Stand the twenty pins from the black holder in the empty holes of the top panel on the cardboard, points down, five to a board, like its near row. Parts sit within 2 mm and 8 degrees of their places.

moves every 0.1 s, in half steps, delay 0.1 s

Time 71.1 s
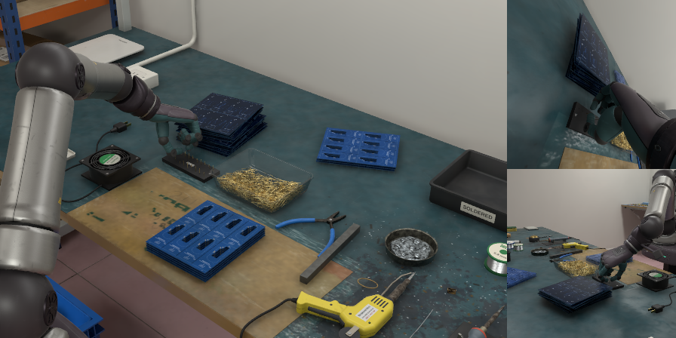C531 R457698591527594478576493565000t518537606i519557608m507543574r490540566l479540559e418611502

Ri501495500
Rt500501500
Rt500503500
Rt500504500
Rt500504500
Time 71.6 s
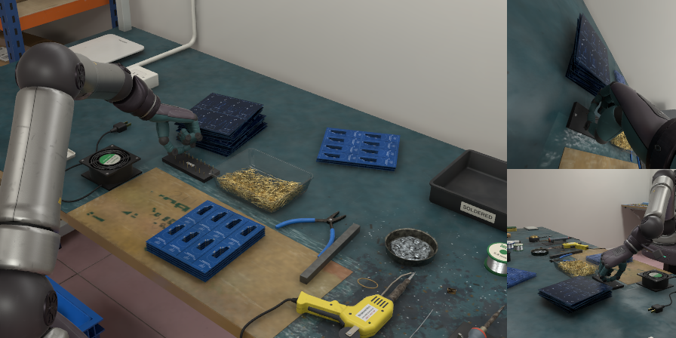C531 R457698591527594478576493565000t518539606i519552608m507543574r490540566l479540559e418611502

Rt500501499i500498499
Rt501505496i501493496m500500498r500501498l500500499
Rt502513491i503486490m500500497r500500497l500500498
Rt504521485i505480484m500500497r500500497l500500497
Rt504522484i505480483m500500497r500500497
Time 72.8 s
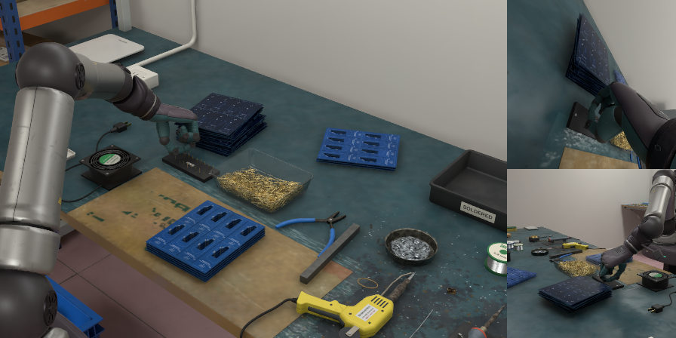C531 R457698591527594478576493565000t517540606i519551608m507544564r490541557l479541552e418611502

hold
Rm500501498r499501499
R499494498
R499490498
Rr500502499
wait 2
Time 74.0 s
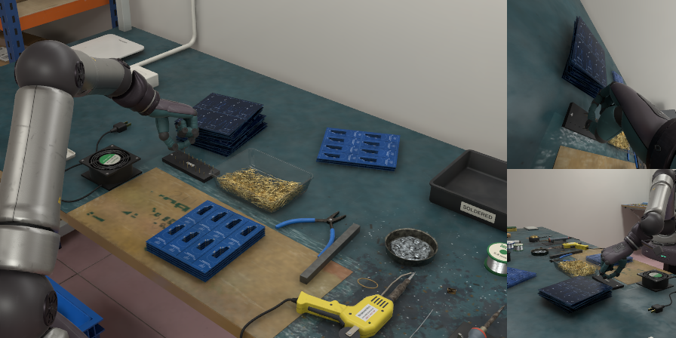C531 R458694590527594478576493565000t517540606i519551608m507545563r490543556l478542551e419609500

R531458441
R545460416
R555466397499498503500
R561474385
R561480380
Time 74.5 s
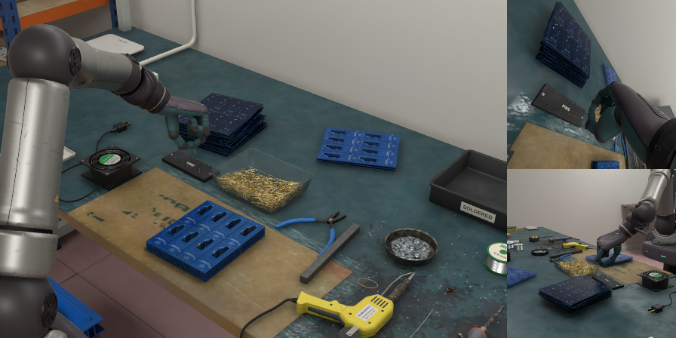C531 R467686572527594478575494565000t517540606i519551608m507545563r490543556l478542551e421597486

R561486380498498501500
R564492381
R562498382
R563502379499500503500
R561506380499498503500
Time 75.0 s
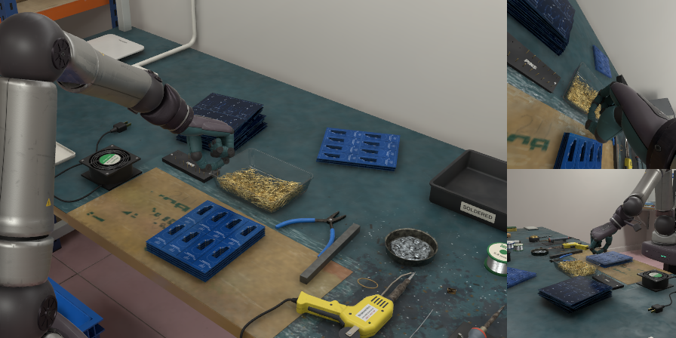C531 R480685547526594478575495566000t517540606i519551608m507545563r490543556l478542551e422587469

R561512385
R552520401498498501500
R542524420
R526526445
R517524466
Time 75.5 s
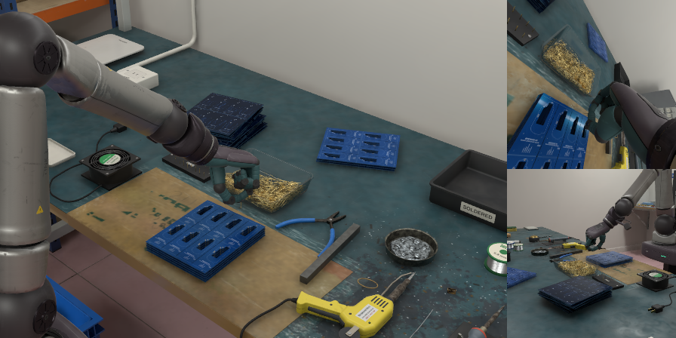C531 R491689527526594477574496567000t517540606i519551608m507545563r490543556l478542551e423584460

R506516483
hold
hold
hold
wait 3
R497500486497500499500
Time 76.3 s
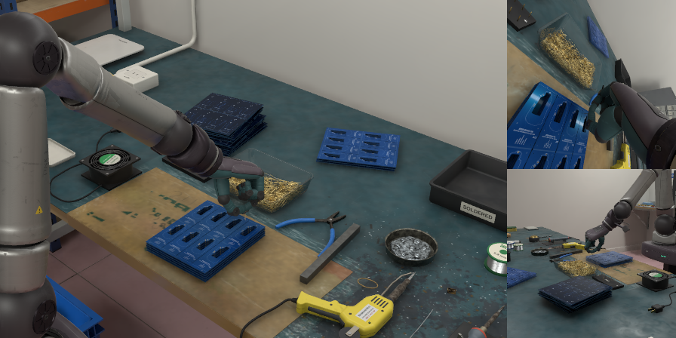C531 R492692525526594477574496567000t517540606i519551608m507545563r490543556l478542551e423584461

R494502472494500496500
R491502465493500494500
R492502467493500494500
R495504476
R497504486
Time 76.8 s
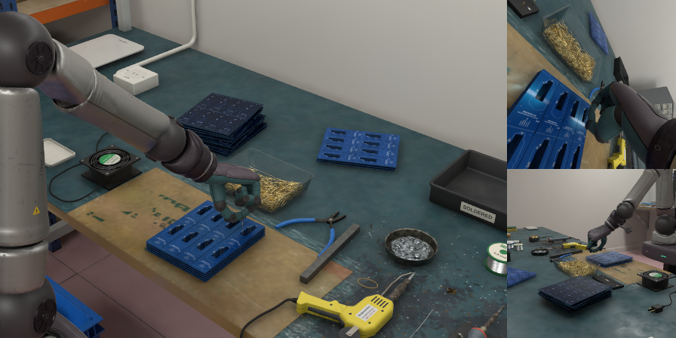C531 R491692519529592473574497567000t517540606i519551608m507545563r490543556l478542551e421584459

R500504494
hold
R499504498
R499504498
hold
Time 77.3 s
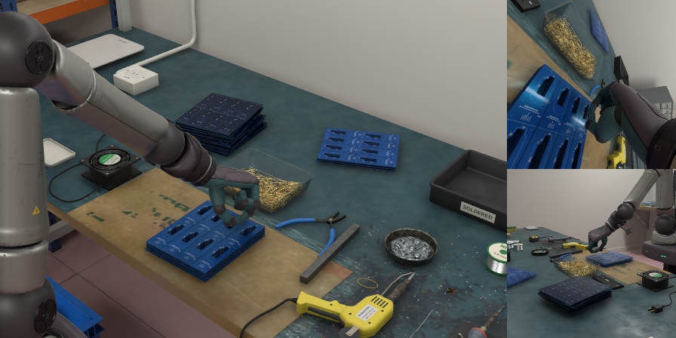C531 R491693518529592473574497567000t517540606i519551608m507545563r490543556l478542551e421584459

hold
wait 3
R499500498
R499502498
R499506498t503522484i505479482
R499506498
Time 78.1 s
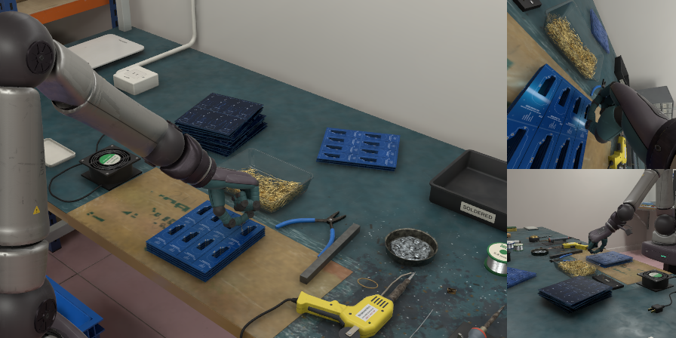C531 R490694518529592473574497567000t517540606i519551608m507545563r490543556l478542551e422584460

hold
hold
hold
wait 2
R501500497t502512493i503488492
Rt500499500i500499500
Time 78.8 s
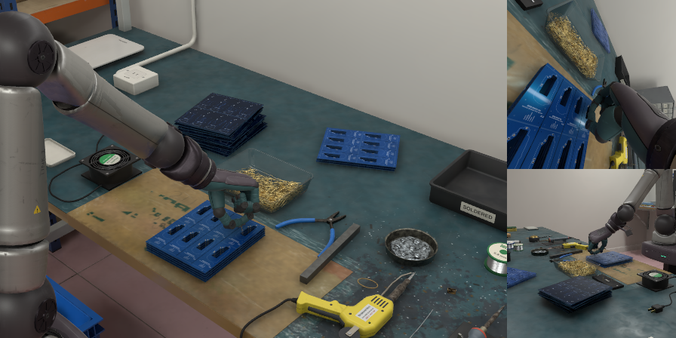C531 R490695518529592473574497567000t517540607i519551609m507545563r490543556l478542551e422584460

Rt500498500i500502500
Rt500496500i500505500
Rt500491501i499511500m500500502r500499502l500499501
Rt500494500i499508500m500499506r500496503l501497503
Rm499500507r500499505l500498505
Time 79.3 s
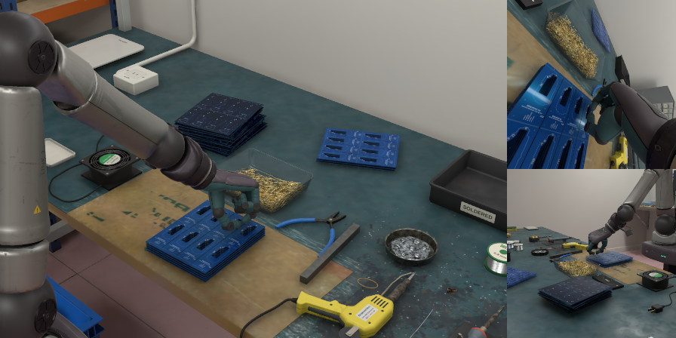C531 R491695518529592473574497567004t517533607i518560609m507544565r490542557l478540552e422584460

Rt500500499m499500506r500499503
R499500498i500500499m500500506r500501505l500500502
Rm500500502l501500502
R499498496m500500502r500501503
R499490496m500500502r500500502l501500502
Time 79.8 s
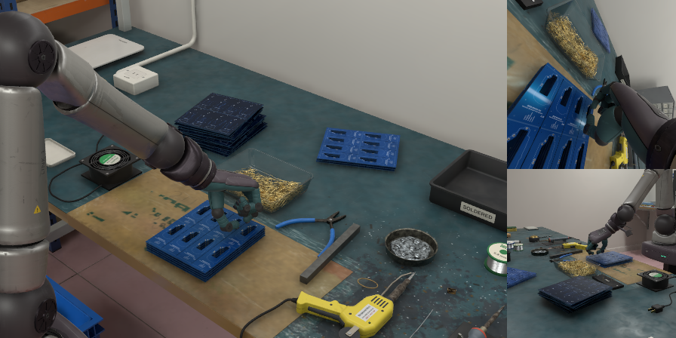C531 R490695518529592473574497567004t517533606i518561608m506544572r490541564l479539557e422584460

R496482501m500500502l500500502
R494474511
R483468528r500499501
R472466549502500499500l500500501
R457468572
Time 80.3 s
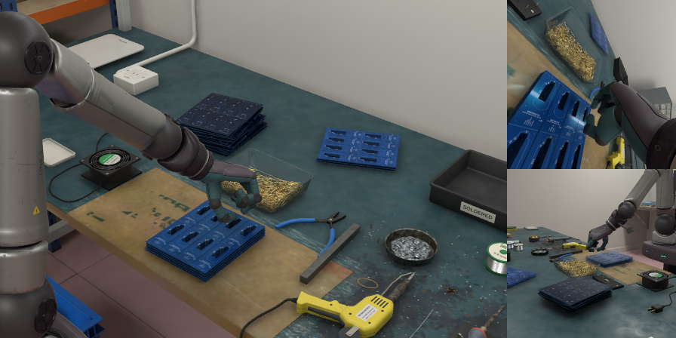C531 R488690523529592473574496567004t517533606i518561608m506544574r490540566l478539559e421584458

R445472596504502500500
R437478610
R431486616e506522560
R431492616503502501500
R432496618504502500500
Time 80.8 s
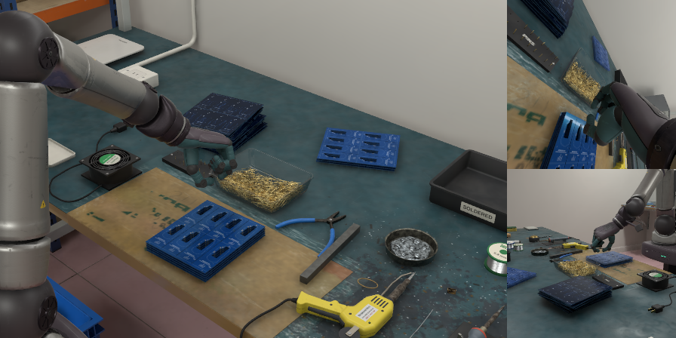C531 R475686546528592474575495566004t517533606i518561608m506544574r490540566l478539560e421587469

R432500618
R430506619504502500500
R433514616504502500500
R434522613
R441532602504500500500
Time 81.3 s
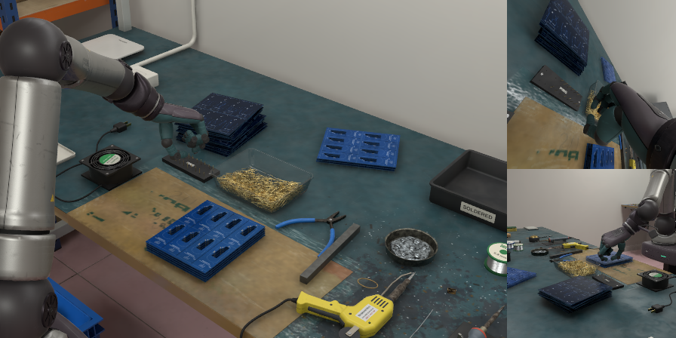C531 R460688572528593476576494565004t517533606i518561608m506544574r490540566l478539560e419597487

R451540583
R466542556
R482536531503500501500
R492530514
R499522503
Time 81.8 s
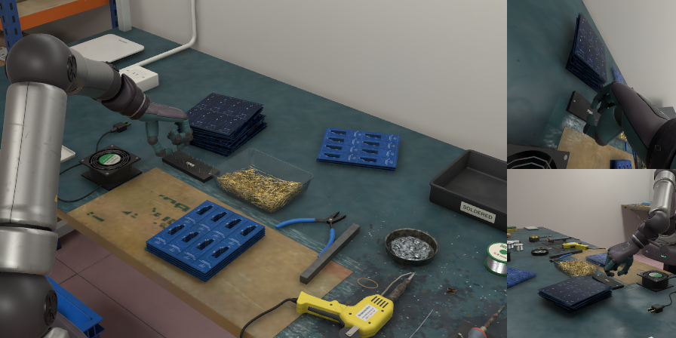C531 R453696585527594478576493565004t517533606i518561608m506544574r490540566l478539560e416606498

R500514500
R499508498
hold
hold
hold
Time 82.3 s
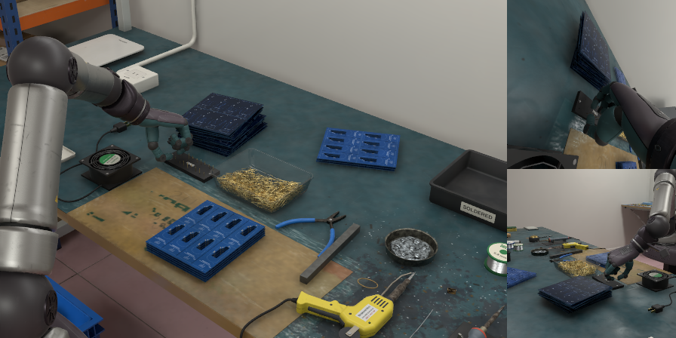C531 R452699585527594478576493565004t517533606i518561608m506544574r490540566l478539560e416607499

hold
R501496497
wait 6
Rt500505500i500495500
hold
Ri500495500
Ri500495500
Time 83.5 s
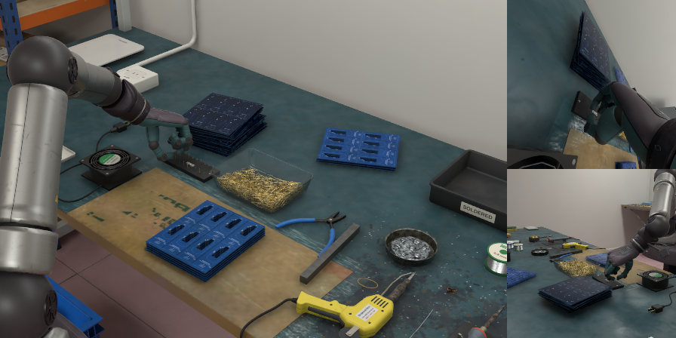C531 R453698585527594478576493565000t517537606i518557608m506544574r490540566l478539560e416607499

Ri500495500
Rt500501500
Rt500503500i500497499
Rt500504500
Rt500504500
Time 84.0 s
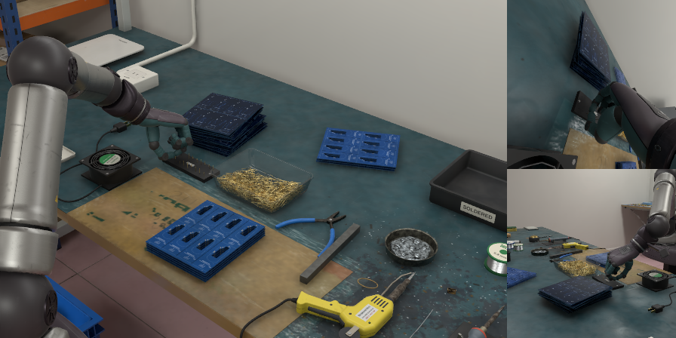C531 R453698585527594478576493565000t517540607i519552608m506544574r490540566l478539560e416607499

Rt501501499i501497499
Rt501501498i501496498m500500497r500500498l501500498
Rt501505496i501493496r500500497
Rt502514491i503487491m500500497r500500497l501500497
Rt504521485i505481485m500500497r500500497
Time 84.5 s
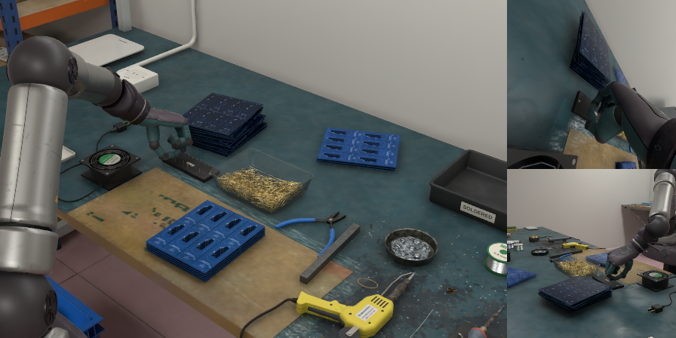C531 R453698585527594478576493565000t518540606i519551608m506544571r490540564l479539558e416607499

R499496498t504522484i505480484m500500497r500500497l501500497
R499492498i505480483m500500497r500500497
R499490498m500500497r500500497l500501498
Rm500500497r500500497l500500498
R500496496m500500497l500501498
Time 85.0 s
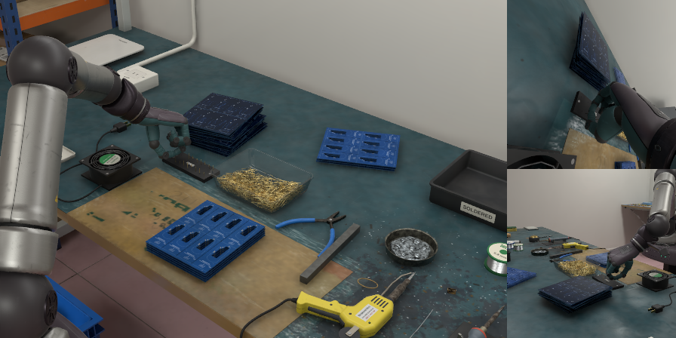C531 R453697585527594478576493565000t518540607i519550608m507544567r490540559l479540554e416607498

hold
Rm500501497r499501499l500501499
hold
hold
R499492498r500501499l500501499
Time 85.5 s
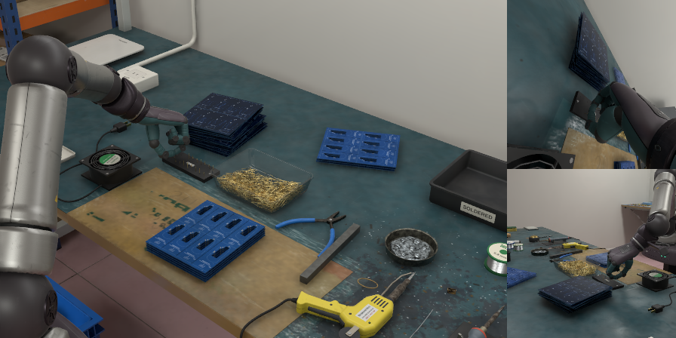C531 R453697585527594478576493565000t518540607i519550608m507545563r490541557l479541552e416607498

R501486497
R503476492
R510468481r500502499
R522462462
R535460441
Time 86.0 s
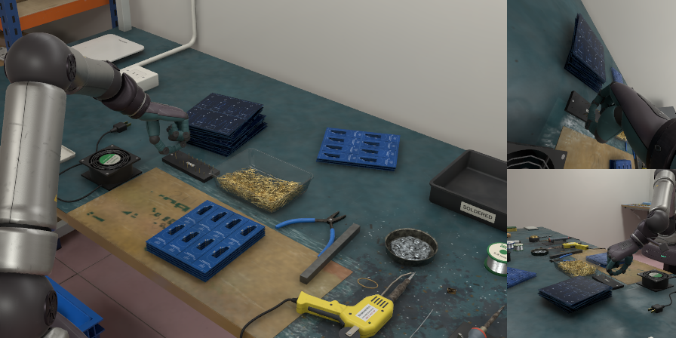C531 R454693583527594478576493565000t518540607i519550608m507545563r490543556l478542551e417604495

R549462417
R557468399498498501500
R566474387499498503500e523444414
R566482382499498503500
R568488382499498503500
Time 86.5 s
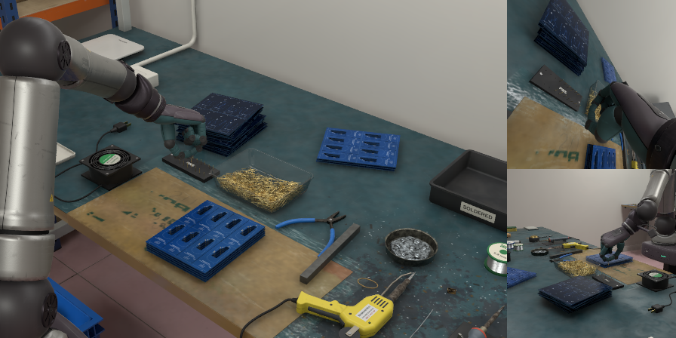C531 R466686562526594478575494566000t518540607i519550608m507545563r490543556l478542551e421592478

R566494382
R569502384498498501500
R566508387498498501500
R558516400498498501500
R546522418
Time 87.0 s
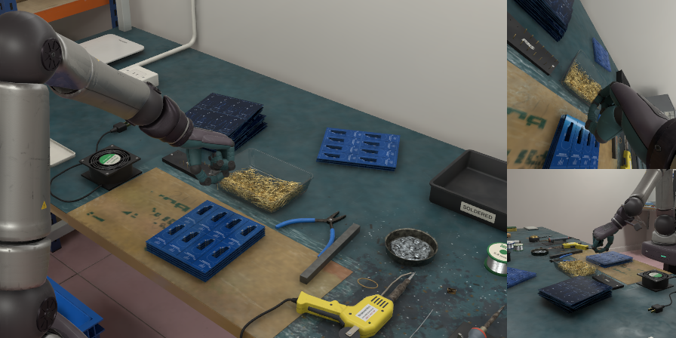C531 R481687537526594477574495567000t518540607i519550608m507545563r490543556l478542551e422585463

R530524445
R518524468499500503500
R507516484
hold
hold
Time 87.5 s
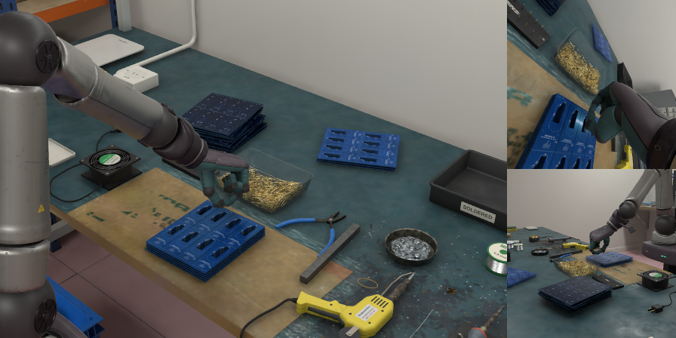C531 R485692530525594477574497567000t518540607i519550608m507545563r490543556l478542551e422585462

hold
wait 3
R512500493502500499500
R523500487
R530502482
R526502484503500501500
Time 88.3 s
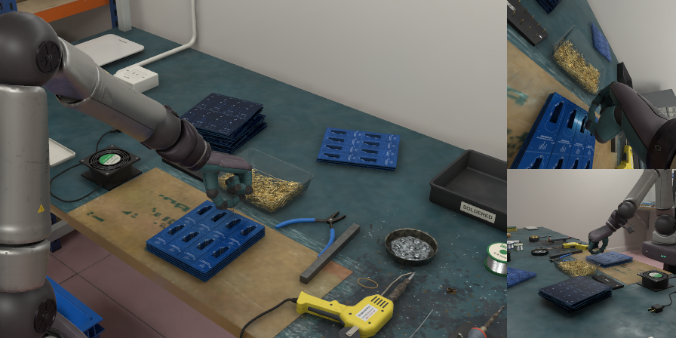C531 R488692529525594477574496567000t518540607i519550608m507545563r490543556l478542551e423585462

R519502488
R510502492
R503502497
R501504497
R499504498
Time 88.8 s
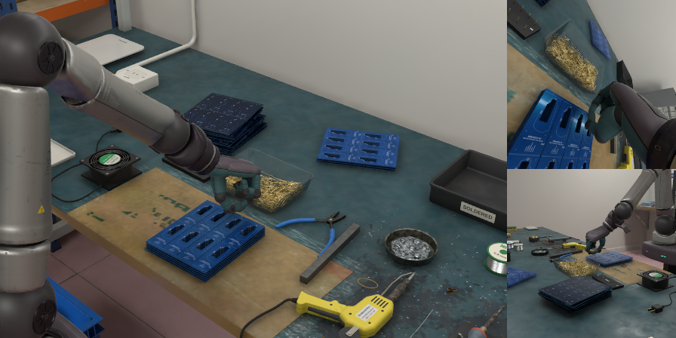C531 R490693528525594478574496567000t518540607i519550608m507545563r490543556l478542551e424585462

R499504498
hold
hold
hold
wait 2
R500498496
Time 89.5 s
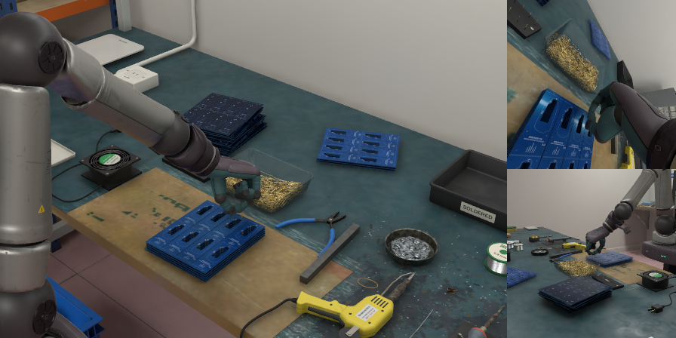C531 R490693528525594478574496567000t518540607i519550608m507545563r490543556l478542551e424585463

R499496496
hold
hold
R499500498
R501502497
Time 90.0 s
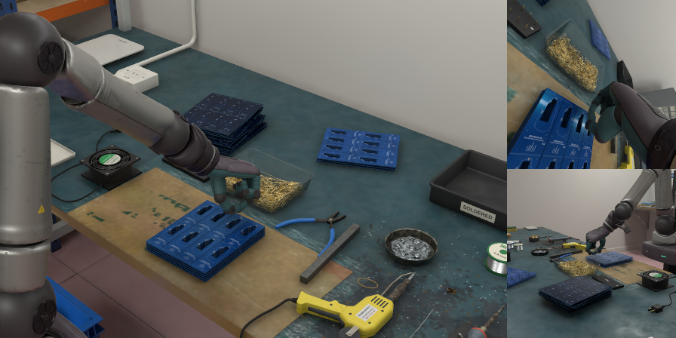C531 R490693528525594478574496567000t518540607i519550608m507545563r490543556l478542551e424585462

hold
hold
R499500498
hold
hold
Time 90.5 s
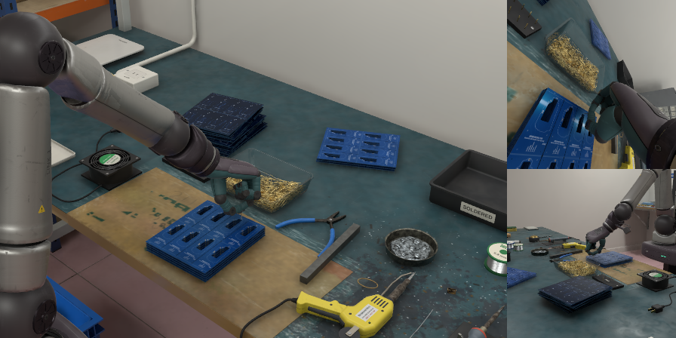C531 R490693528525594478574496567000t518540607i519550608m507545563r490543556l478542551e424585463

hold
R501500497
R501502497
R501504497
R500506496
hold
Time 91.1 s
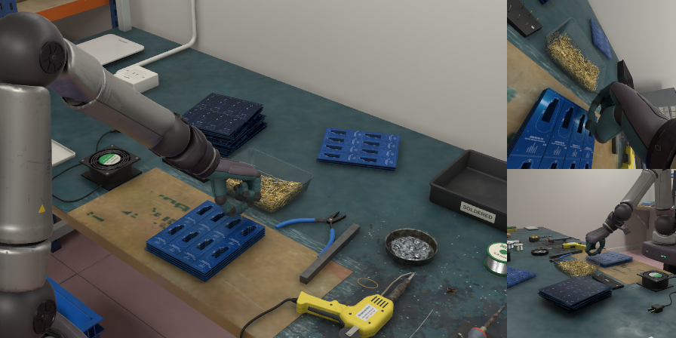C531 R490694528525594478574496567000t518540607i519550608m507545563r490543556l478542551e424585463

hold
hold
hold
hold
hold
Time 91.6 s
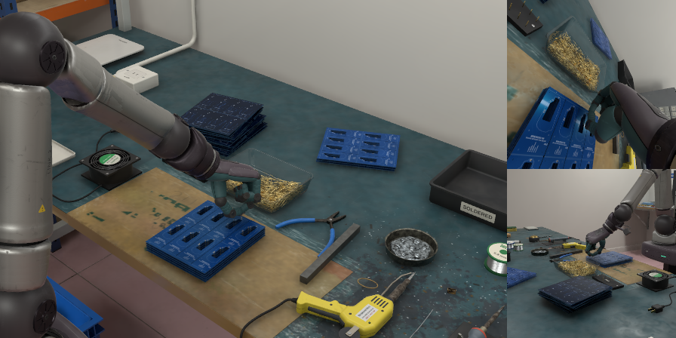C531 R490695527525594478574496567000t518540607i519550608m507545563r490543556l478542551e424586463

Rt502513492i503488491
Rt500501499i500499499
R499500498t500498500i500502501
Rt500496500i499504501
Rt500490500i499512500m500500502r500499502l500499501
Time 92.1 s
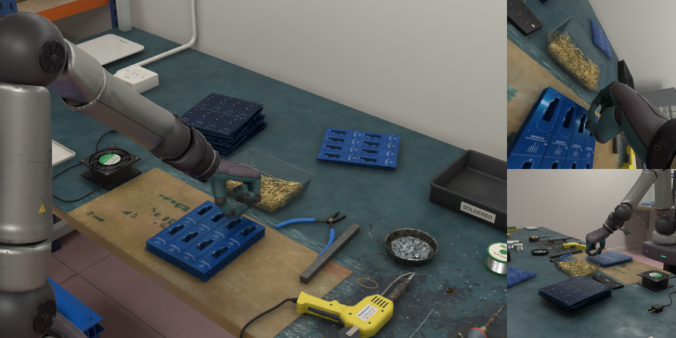C531 R490695527525594478574496567000t518538607i519552609m507545563r490543556l478542551e424586463

Rt500494500i499509499m500499506r500497503
Rt500497500r500498506l501498505
Rt500501500m500500506l501499504
Rm500500506r500500503
Rr500500502l500500502
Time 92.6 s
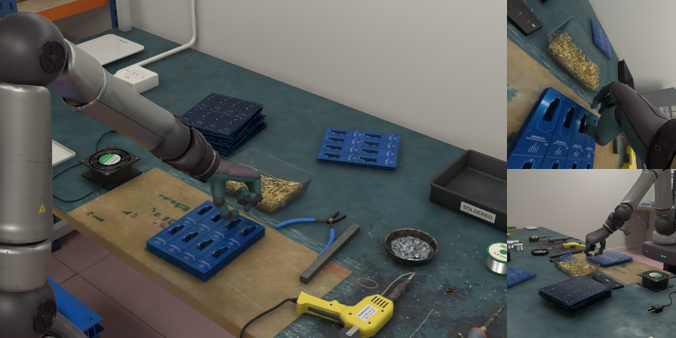C531 R490695527525594478574496567005t517533607i518561608m507544571r490541562l479540556e424586464

R501496497r500500502
R501490497m500500501r500500502l500500502
R498482501r500500502l500500502
R495476508r500500502
R487470522
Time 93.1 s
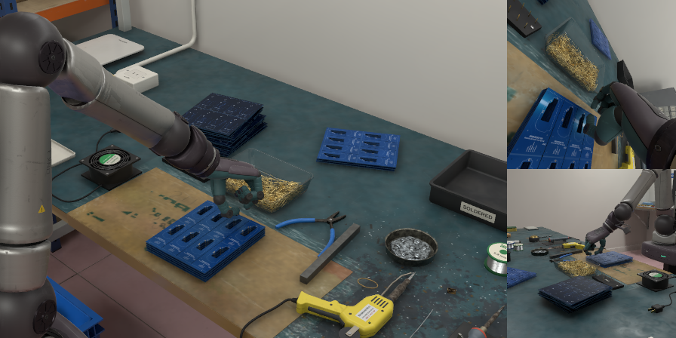C531 R490692528525594478574496567004t517533606i518561608m507544574r490541565l478539559e424585462

R478468543l501500501
R467468564501500497500
R456472586
R448478599501502497500
R443482608
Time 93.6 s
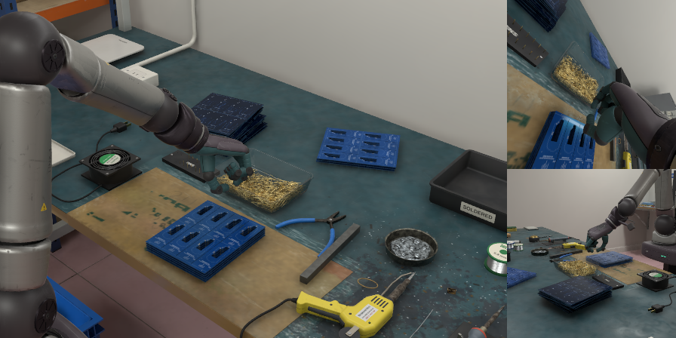C531 R483686543526594479574495567004t517533606i518561608m507544574r490541566l479539559e423586466

R442490610
R444496610500502500500
R445502607501502497500
R445506607e498546578
R443514608501502497500
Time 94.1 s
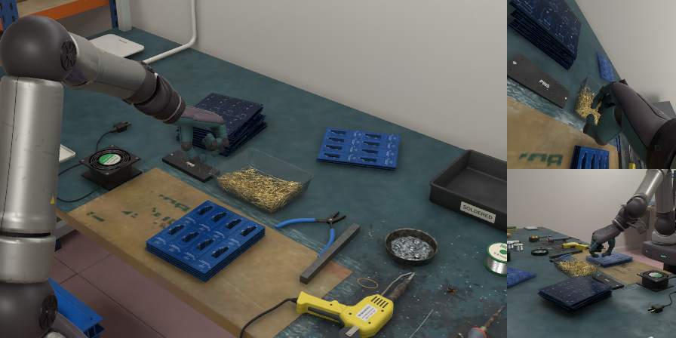C531 R470686567526594478575494566004t517533606i518561608m507544574r490541566l479539559e422594482

R446522604
R451532596
R461540577
R471542554502500499500
R483538528
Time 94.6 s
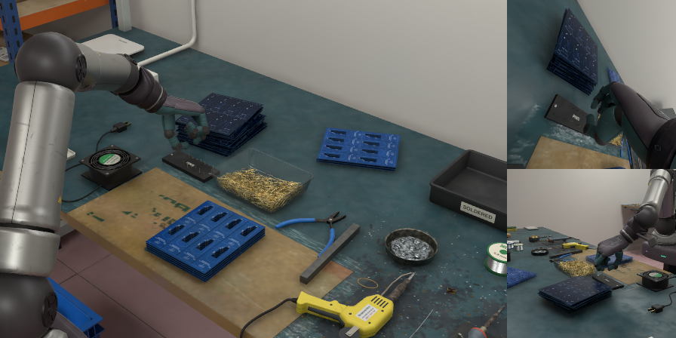C531 R460693587527594478576494565004t517533606i518561608m507544574r490541566l479539559e420607498

R492528512
R499522503502500499500
R499516498
hold
hold
